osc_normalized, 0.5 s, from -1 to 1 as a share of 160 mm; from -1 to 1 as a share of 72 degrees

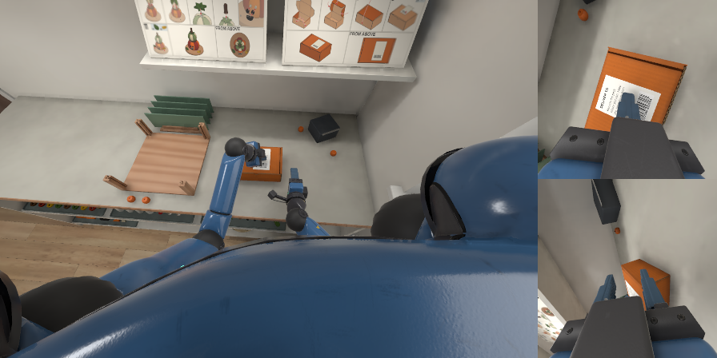R 408 -197 119, 89 -26 -38, -37 11 -92, 45. L 534 -93 105, 29 -44 -85, -92 12 -38, 0. Base. Camera 93 -16 786, 44 -10 -89, -23 -97 0

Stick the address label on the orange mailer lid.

[-0.003, -0.003, 0.003, 0.000, 0.000, 0.000, 0.03, -0.113, 0.051, 0.027, -0.001, -0.003, 0.001, 0.15, 0.000, 0.000, 0.000]
